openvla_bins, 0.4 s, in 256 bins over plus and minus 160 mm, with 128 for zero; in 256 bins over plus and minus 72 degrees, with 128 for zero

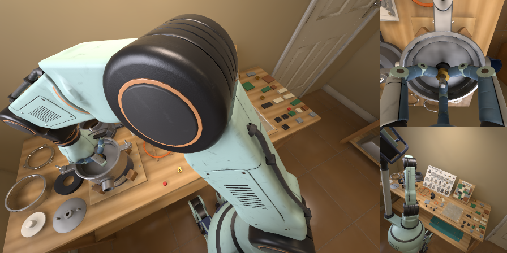R -321 111 509, -1 55 83, -8 83 -55, 22, tips 0 -21 132, 16 8 132, -15 8 132. Base. Camera 637, 0 -55 -83

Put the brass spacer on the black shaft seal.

128 133 135 128 128 128 12 128 128 128 128 128 128 128 128 128 128 128 128
